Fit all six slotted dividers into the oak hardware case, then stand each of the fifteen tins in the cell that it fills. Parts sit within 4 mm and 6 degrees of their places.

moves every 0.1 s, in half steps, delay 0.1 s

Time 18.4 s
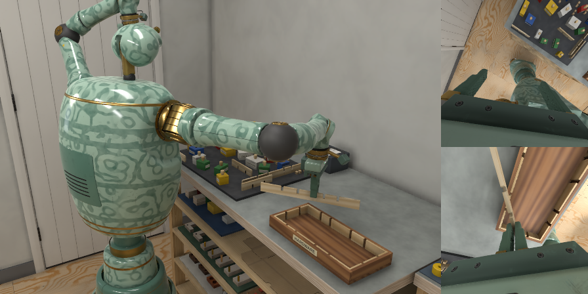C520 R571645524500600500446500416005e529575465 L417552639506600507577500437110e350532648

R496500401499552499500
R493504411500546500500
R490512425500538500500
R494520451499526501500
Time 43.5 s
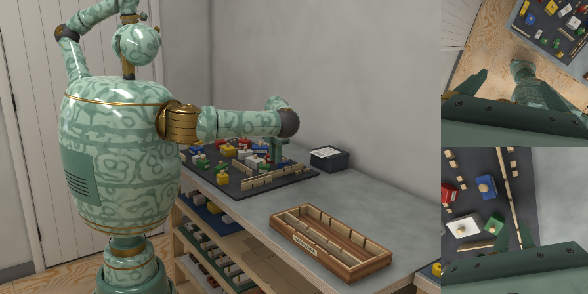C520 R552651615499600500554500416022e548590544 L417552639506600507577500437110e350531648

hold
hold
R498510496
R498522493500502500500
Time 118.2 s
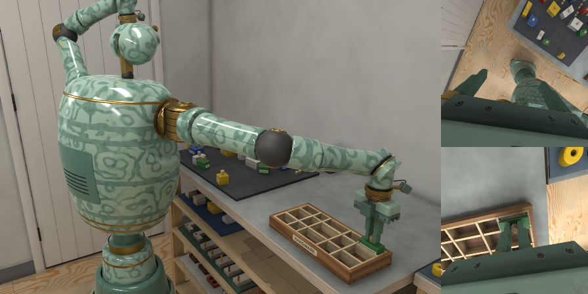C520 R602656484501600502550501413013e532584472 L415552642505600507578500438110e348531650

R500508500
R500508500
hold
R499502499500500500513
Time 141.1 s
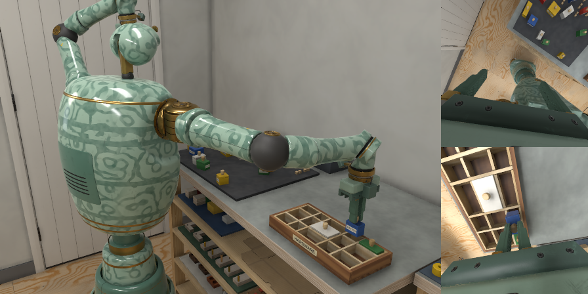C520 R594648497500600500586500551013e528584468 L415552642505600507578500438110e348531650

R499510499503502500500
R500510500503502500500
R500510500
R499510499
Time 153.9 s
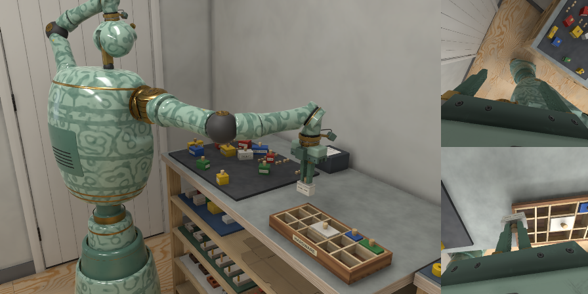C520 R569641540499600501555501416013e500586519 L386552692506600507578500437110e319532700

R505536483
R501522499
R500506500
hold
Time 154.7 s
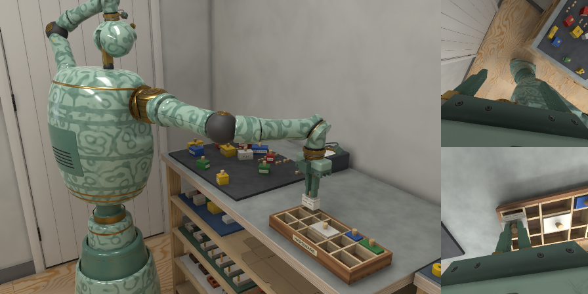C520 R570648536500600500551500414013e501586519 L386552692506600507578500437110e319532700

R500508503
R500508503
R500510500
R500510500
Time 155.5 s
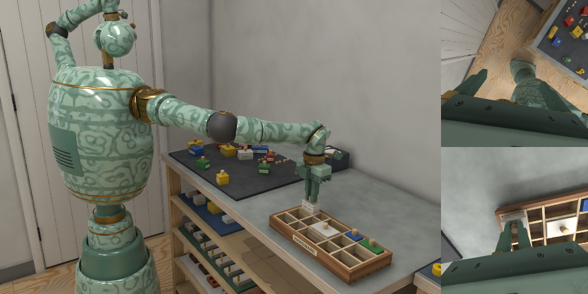C520 R571653536500600500551500414013e501586520 L386552692506600507578500437110e319532700

R499510499
R499510499
R499508499
R500508500
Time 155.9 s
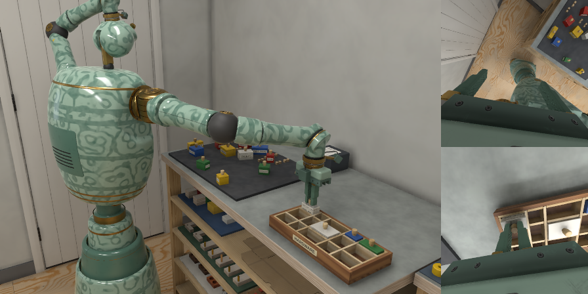C520 R571655536500600500551500414013e502586521 L386552692506600507578500437110e319532700

R500510500
R500510500
R500510500
R499508499
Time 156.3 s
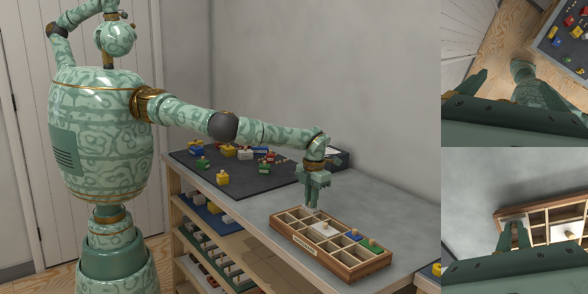C520 R571658536500600500551500414013e502586521 L386552692506600507578500437110e319532700

R499504501500500500513
R499502501
hold
hold
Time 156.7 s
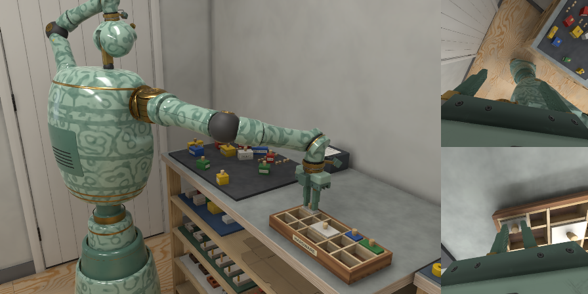C520 R571659536500600500551500414026e502586521 L386552692506600507578500437110e319532700

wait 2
R499470501
R498446511500498500500
R492452550500490500500
R486468594500482500500
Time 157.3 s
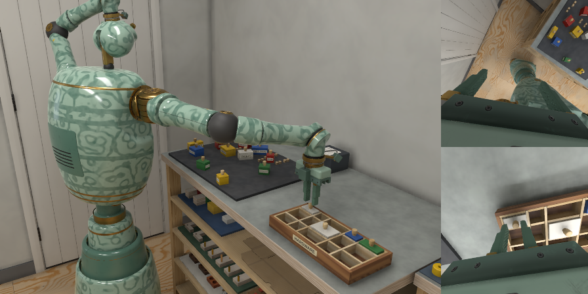C520 R570650541501600500554500416026e501585520 L386552692506600507578500437110e320532700

R484484617500478500500
R482496620499476501500
R480500624501474501500
R482500622501476501500
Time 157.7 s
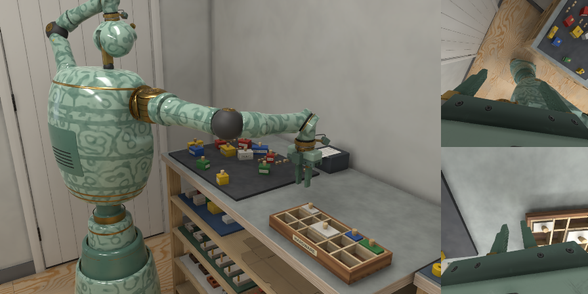C520 R566648563501600499566499425026e507584527 L386552692505600507578500437110e320532700

R480500624501476501500
R479500622500474500500e538488562
R480498621500474500500e535482568
R480498621503476500500e532484574
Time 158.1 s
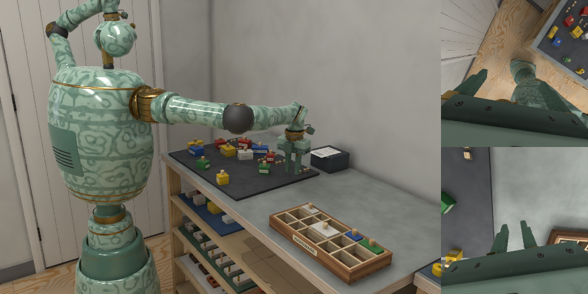C520 R562648591500600499580499439026e515582541 L386552692505600507578500437110e319531701

R480500621503476500500
R480500621500476500500
R480498621500476500500
R480498624500474500500
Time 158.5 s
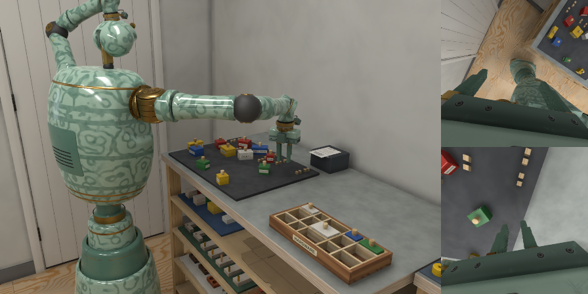C520 R557648621500600499590500457026e521580561 L386552692505600507578500437110e319531700

R480498621500474500500
R480500618501476499500
R481502608503478500500
R485504593503482500500e489504591
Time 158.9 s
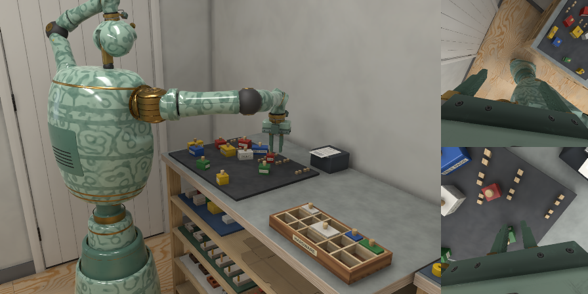C520 R553649647500600499597500475026e521581584 L386552692505600507578500437110e319531700

R490506567501486499500
R493508543501490499500
R498506520
hold
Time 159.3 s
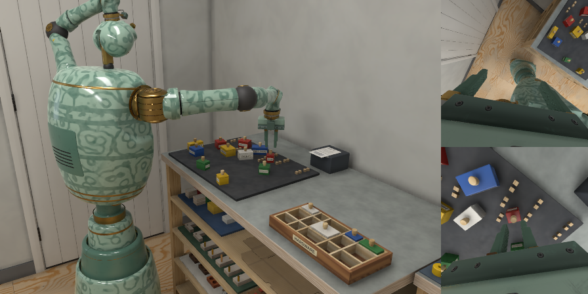C520 R552650657500600500598500482026e519582595 L386552692505600507578500437110e319531700

hold
hold
R501508499
R501520499500502500500
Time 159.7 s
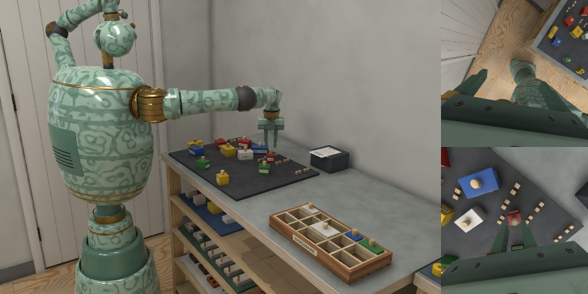C520 R552651657500600500598500482026e519583595 L386552692506600507578500437110e319531700

R500528500
R500530500
R499522499
R499512499
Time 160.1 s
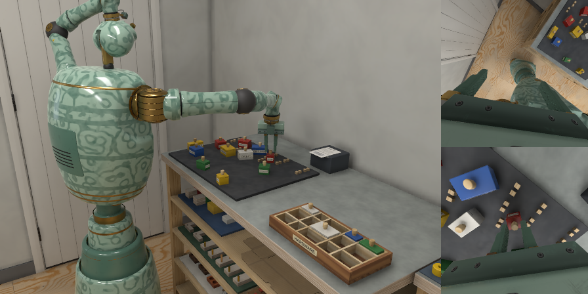C520 R552657658500600500598500481026e518586596 L386552692505600507578500437110e319532700

hold
hold
R500498500500500500474
hold
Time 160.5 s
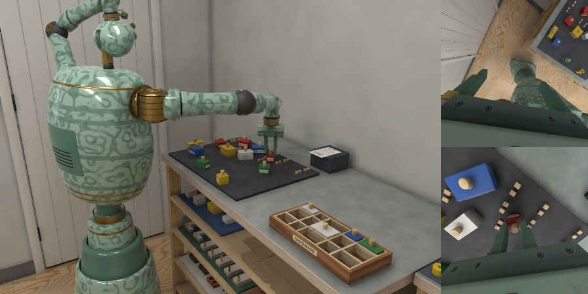C520 R552658657500600500598500481013e518587596 L386552692506600507578500437110e319532700

hold
hold
R499496499
R499486499
R500472500
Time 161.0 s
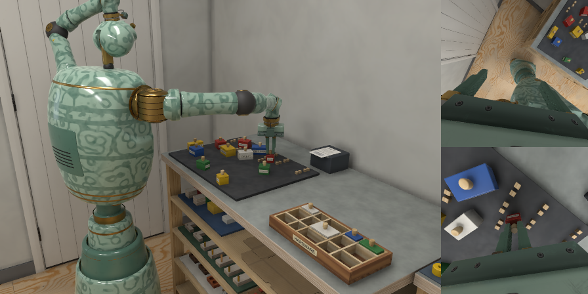C520 R552657657500600500598500481013e519586596 L386552692505600507578500437110e319532700

R500450500
R500432500
R499436499
R499452499500502500500
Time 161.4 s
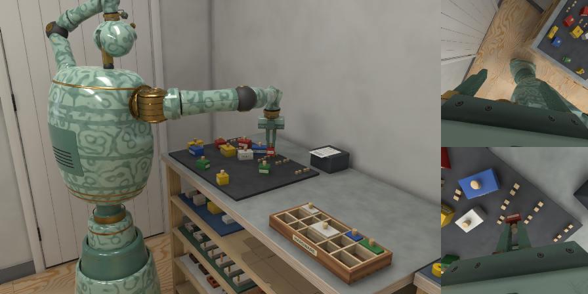C520 R552646658500600500598500481013e519580594 L386552692505600507578500437110e319531700

R500476500
R501492499
hold
hold
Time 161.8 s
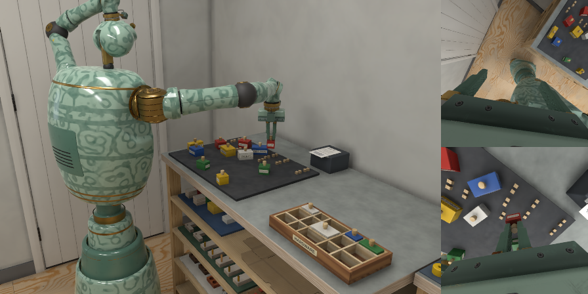C520 R552641657500600500598500480013e519579594 L386552692505600507578500437110e319532701

hold
hold
R503490476500504500500
R511482447500510500500e511482450
R515484416500514500500e513482422
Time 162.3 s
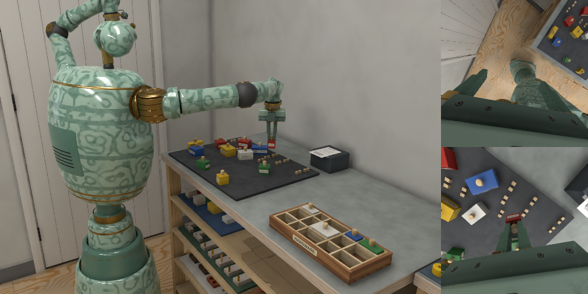C520 R553640652500600500597500477013e520577588 L386553692506600507578500437110e320532701

R519492395500518500500e511490403
R523498385500520500500
R523498379499522501500
R523498379499522501500
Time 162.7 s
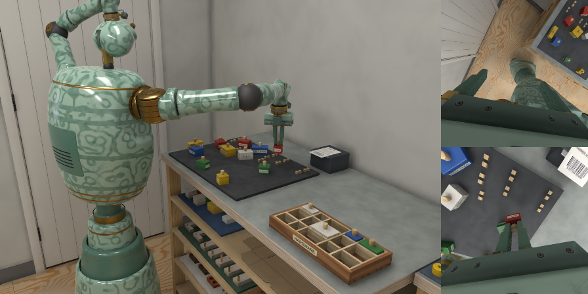C520 R558639624501600501592500461013e521576565 L386552692506600507578500437110e319532701

R521500380499522501500
R523498379499522501500
R523498379499522501500
R523500379497522500500
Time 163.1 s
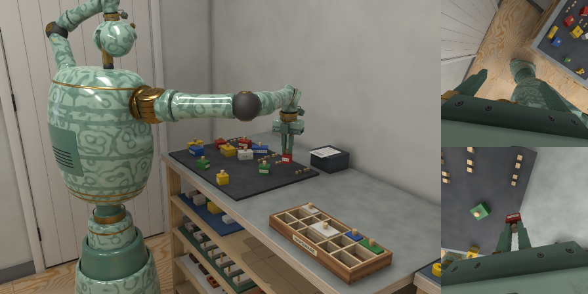C520 R563639601500600500585500448013e517579546 L386552692506600507578500437110e319532700

R523500379499522499500
R523498379500522500500
R521498380499520501500
R521498380497522500500
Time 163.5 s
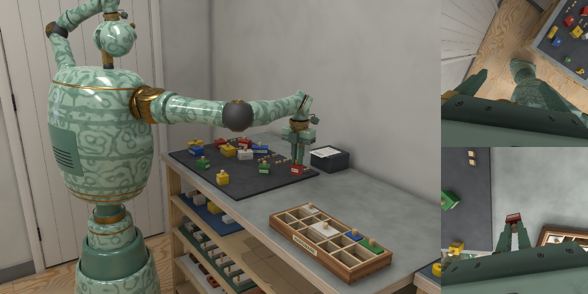C520 R568639571500600500574500433013e510582532 L386552692506600507578500437110e319532700

R521498380499522499500
R521498380500522500500
R520500382500520500500
R521500383499520499500
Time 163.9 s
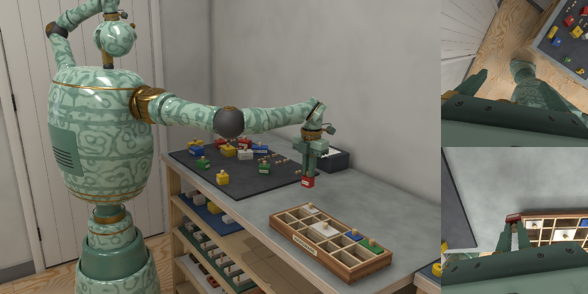C520 R572639549500600501564501423013e505584524 L386552692506600507578500437110e319532700

R521504383497522500500
R518516399497518500500
R514526423499514499500
R510534457
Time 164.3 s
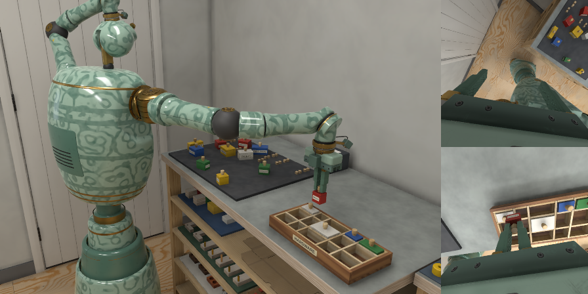C520 R576642526499600500552501415013e505584524 L386552692506600507578500437110e319532700

R504534487
R501520501499500499500
R501506501
hold
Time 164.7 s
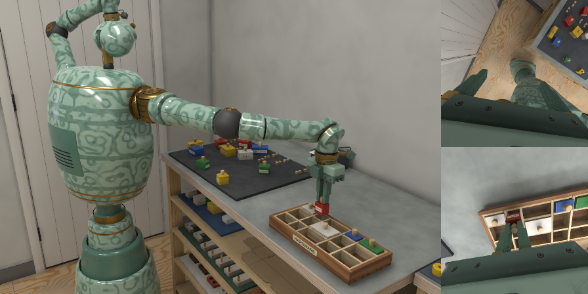C520 R577647525500600500552500414013e505585525 L386552692506600507578500437110e319532700

hold
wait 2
R499500501
R497500503
hold
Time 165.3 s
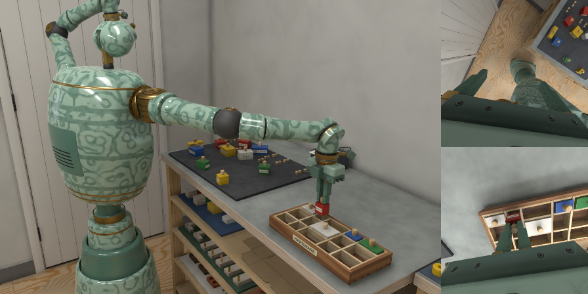C520 R577647525500600500552500414013e505585525 L386552692505600507578500437110e319532700

hold
hold
R500502500
R501506499501502499500
R501508499
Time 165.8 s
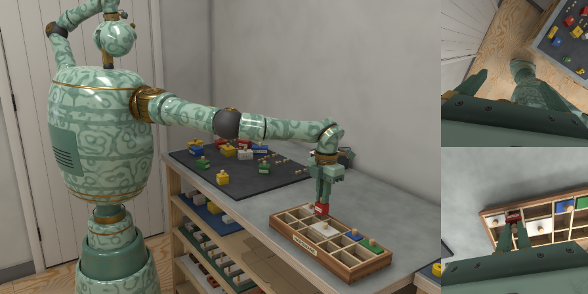C520 R577648525500600500551500414013e505585525 L386552692505600507578500437110e319532700

R501510499503502500500
R501510499503502500500
R500510500
R499508499
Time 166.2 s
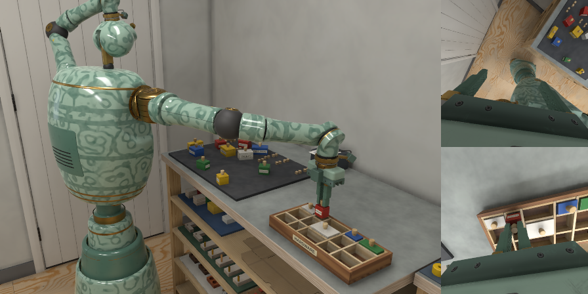C520 R577650525500600502550501413013e506585526 L386552692506600507578500437110e319532700

R499508499
R500510500
R500510500
R499510499
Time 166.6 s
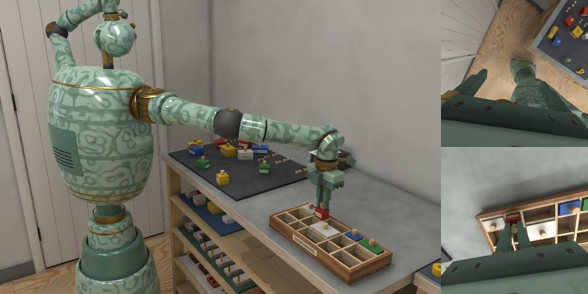C520 R577653525500600502550501413013e506585526 L386552692506600507578500437110e319532700

R500510500
R500510500
R500510500
R499510501
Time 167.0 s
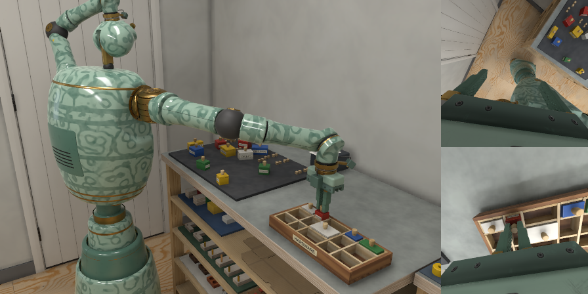C520 R577655525500600502550501413013e507585527 L386552692506600507578500437110e319532700

R499510501
R500510500
R499508499
R499506499
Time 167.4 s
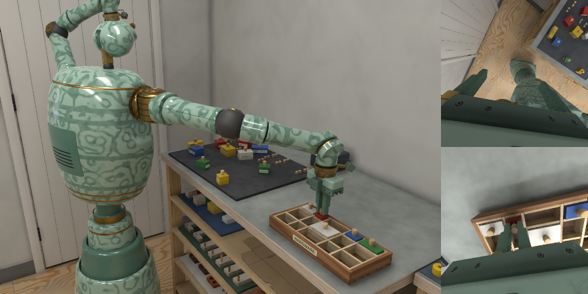C520 R577658525500600502550501413013e507585527 L386552692506600507578500437110e319532700

R500502500500500500513
R500500500
hold
hold
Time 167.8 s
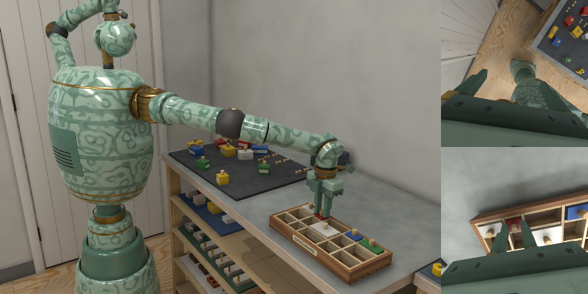C520 R577658525500600502550501413026e507586528 L386552692506600507578500437110e319532700

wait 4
R500498497
hold
hold
R497470506
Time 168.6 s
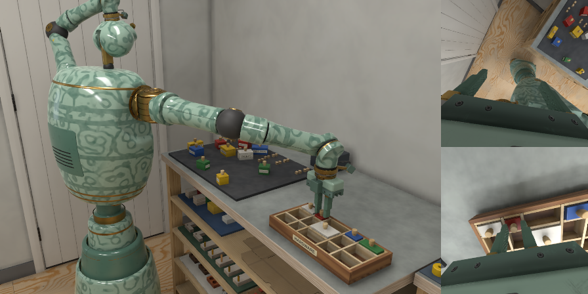C520 R577658524500600502550501413026e507586528 L386552692506600507578500437110e319532700

R495446517
R488452554
R478472597
R472486618500498500500
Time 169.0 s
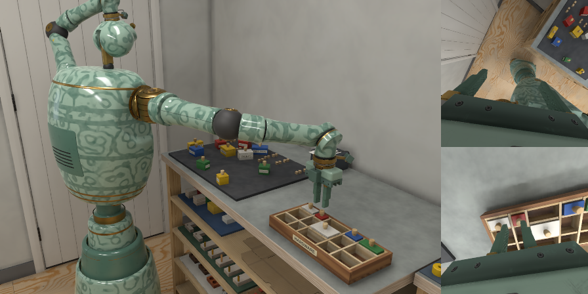C520 R575650533501600502550501413026e504585523 L386552692505600507578500437110e319531700

R468496623
R463500622500498500500
R459500623
R455500625501498501500
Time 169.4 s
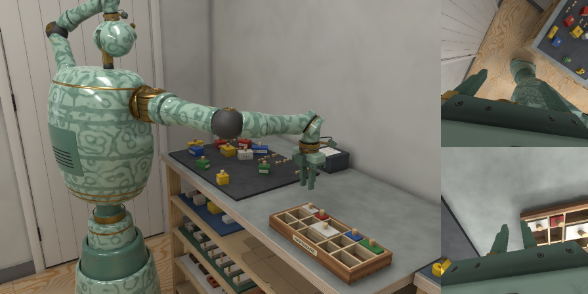C520 R567648563502600500551499414026e506584525 L386552692505600507578500437110e320531700

R454502623
R452502619501498501500
R448500618
R443500617501498501500e530492547
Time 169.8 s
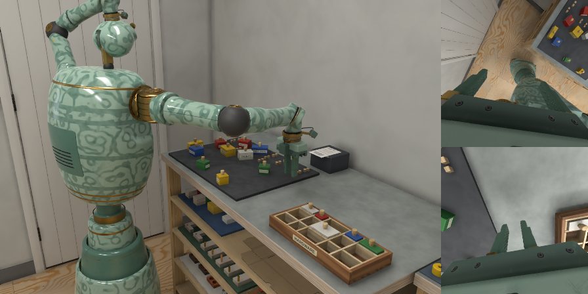C520 R558648586501600500552500415026e511584534 L386552692505600507578500437110e320531700

R440500614e529488554
R439498613503498500500
R438500611
R435500609500496500500
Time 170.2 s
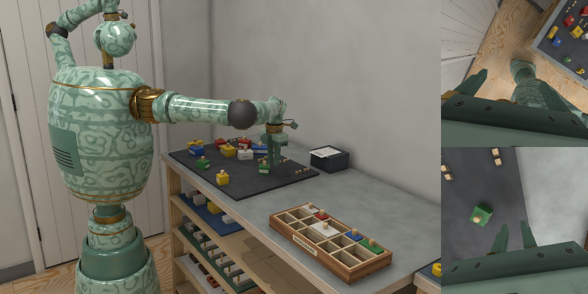C520 R545649611501600501553500415026e518582547 L386552692505600507578500437110e320532700

R430500607
R427498607501498501500
R426498606
R424500602503498500500
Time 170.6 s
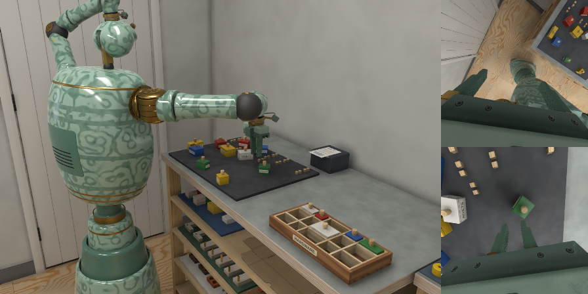C520 R528649637501600500555500416026e522580567 L386552692505600507578500437110e320532700

R422500599e499488598
R417498598501498501500
R416498596
R416500594500498500500
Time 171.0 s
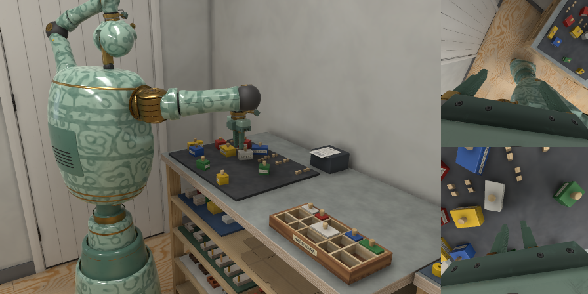C520 R512649656500600500556500417026e520578590 L386552692505600507578500437110e320531700

R411498592
R410498588503498500500
R408500587
R405500584501498501500
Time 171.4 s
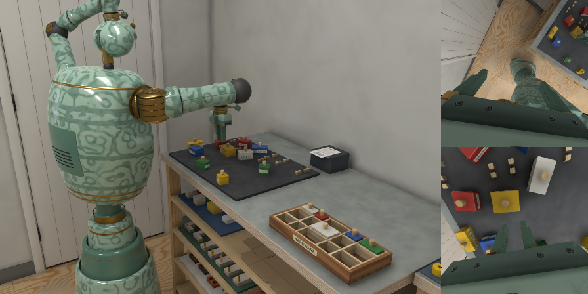C520 R493649676501600500557499418026e511578612 L386552692505600507578500437110e320531700

R405498581
R413500572501498501500
R424502561
R446506543503498500500
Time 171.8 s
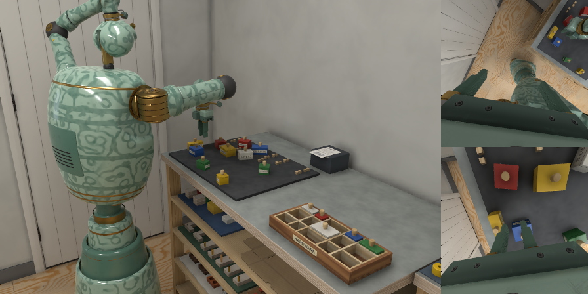C520 R473649693500600499558499418026e497579630 L386552692505600507578500437110e320531700

R466510525
R485506510
R497502503
hold
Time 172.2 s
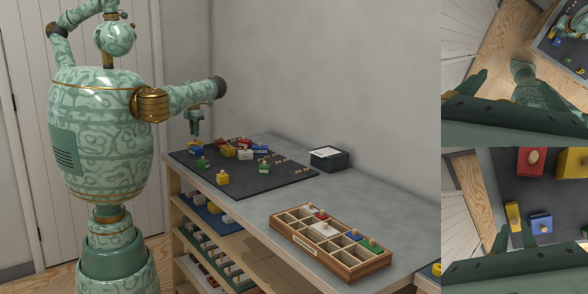C520 R467651698500600500558500419026e493580634 L386552692505600507578500437110e320532700

hold
hold
hold
R501498499
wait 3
R501508499500502500500
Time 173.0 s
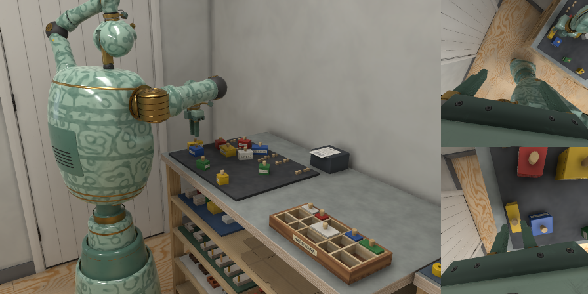C520 R467651698500600500558500419026e494580633 L386552692506600507578500437110e319532700

R501520499500504500500
R501528499
R499532499
R499522499
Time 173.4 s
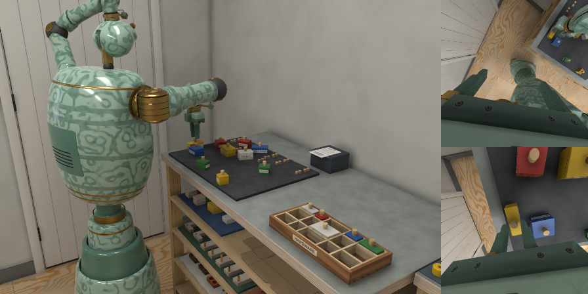C520 R467655698500600500557500418026e493584634 L386552692506600507578500437110e319532700

R500512500
hold
hold
R500498500500500500474
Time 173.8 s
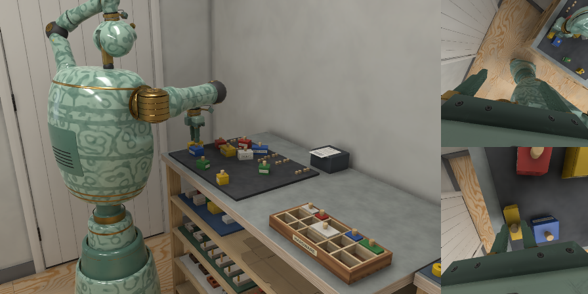C520 R467658698500600500557500418026e493585634 L386552692506600507578500437110e319532700

hold
hold
hold
R499496499
R499486499
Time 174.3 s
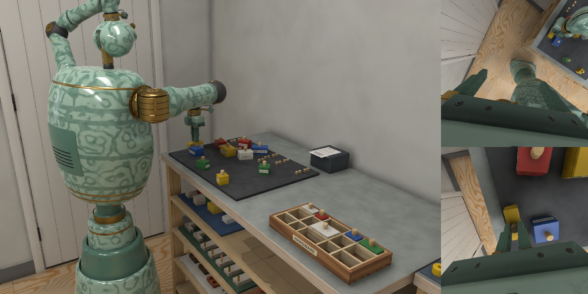C520 R467658698500600500557500418013e493585634 L386552692506600507578500437110e319532700

R500472500
R500450500
R499432499
R500436497
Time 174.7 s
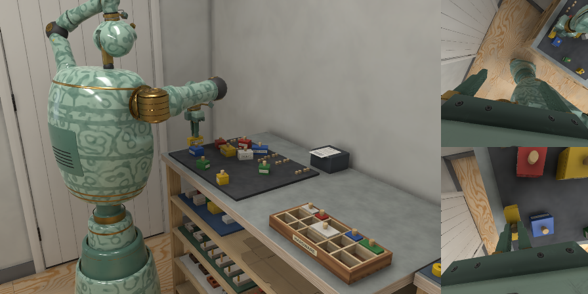C520 R467648698500600500557500418013e494579633 L386552692505600507578500437110e319532700

R500452497
R500476500
R500492500
hold
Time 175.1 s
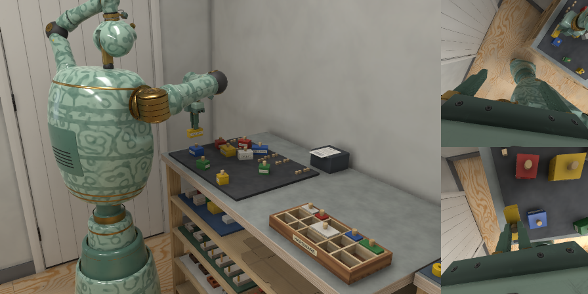C520 R467641698500600500557500418013e494575633 L386552692505600507578500437110e319532700

hold
B500499500
B503491500
B508477500
B512464501
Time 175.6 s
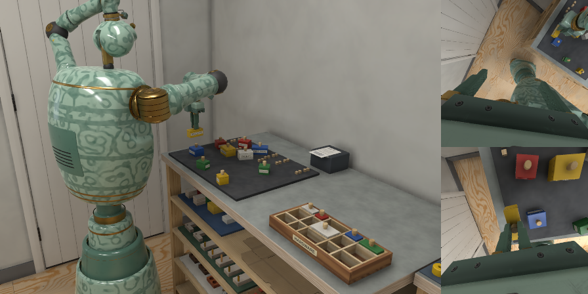C520 R470641697501600500557499418013e499575631 L389553691506600507578500437110e324532699

B514456501
B514456501
B511463501
B507475501
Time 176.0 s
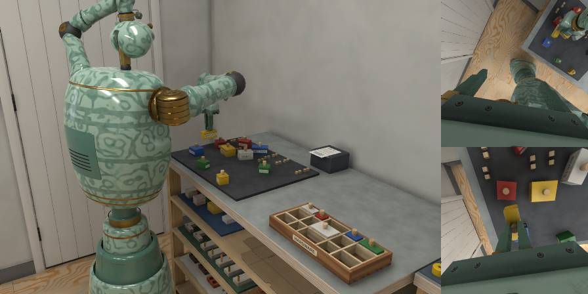C520 R488642690500600500557500418013e516575624 L408552683505600508578501437110e342532691

R493498502499500499500
hold
hold
R501498499
